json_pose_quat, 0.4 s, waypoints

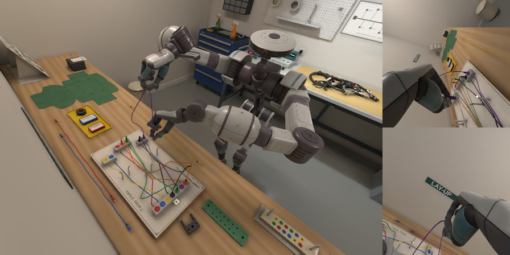R 857 -158 411, 42 0 -91, 91 0 42, 0, tips 25 57 133, 28 72 135, 9 56 79. L 863 -129 183, 62 -9 -78, -1 99 -13, 0, tips 22 -46 153, 25 -69 155, 8 -54 92. Base. Camera 1207 352 777, -59 -45 -67, -68 72 11
{"right": {"position": [0.857, -0.158, 0.411], "rotation": [0.153, 0.689, 0.692, 0.152], "gripper": 0.000, "thumb": [0.025, 0.057, 0.133], "index": [0.028, 0.072, 0.135], "middle": [0.009, 0.056, 0.079]}, "left": {"position": [0.863, -0.129, 0.183], "rotation": [0.328, -0.025, 0.943, -0.058], "gripper": 0.000, "thumb": [0.022, -0.046, 0.153], "index": [0.025, -0.069, 0.155], "middle": [0.008, -0.054, 0.092]}, "base": [0.000, 0.000, 0.000]}

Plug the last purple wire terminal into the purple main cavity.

{"right": {"thumb": [0.029, 0.076, 0.119], "index": [0.031, 0.053, 0.123]}, "left": {"gripper": 0.001, "thumb": [0.022, -0.060, 0.149], "index": [0.026, -0.056, 0.150], "middle": [0.009, -0.054, 0.085]}}
